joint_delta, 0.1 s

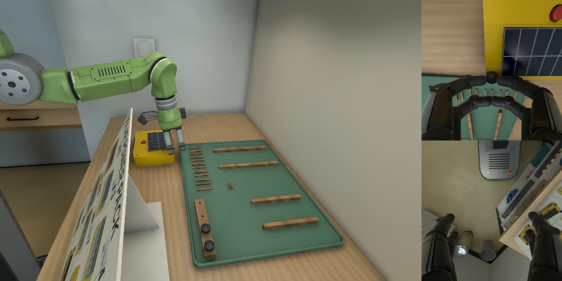R joints -20 -43 87 74 105 165 34, 378 -91 1058, 0 0 -100, 0 100 0, 126, tips 18 -74 147, 18 74 147, -18 74 147, -18 -74 147. L joints 67 -6 22 82 148 107 45, 249 572 850, 9 13 -99, -83 56 0, 14, tips 18 15 131, 18 -16 130, -18 -6 127, -18 6 127. Torso joints 828. Base. Camera 743 175 1237, -58 65 -49, 73 68 5

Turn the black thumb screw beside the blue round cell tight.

R499500501500499500500500r500500500 L515500517475531520201486t500493496i500512494m500502499r500498499 B500500500
